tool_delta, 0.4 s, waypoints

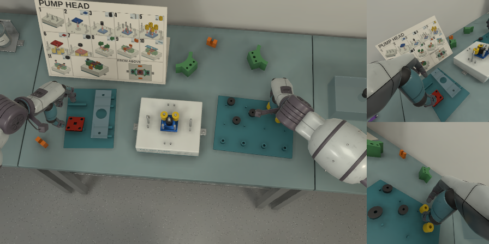R 320 1390 536, 0 100 0, 11 0 99, 18, tips 21 31 153, 23 85 155, 9 55 93. L -355 1278 464, 20 98 -6, -32 0 -95, 43, tips 21 -15 153, 21 -101 154, 8 -55 93. Base. Camera 1437, 1 95 32, 100 -1 0

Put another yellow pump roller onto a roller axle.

R502500510500500500499t500502500i500499500m500500500 L500500499500500500501t500500500i500500500m500500500 B500500500
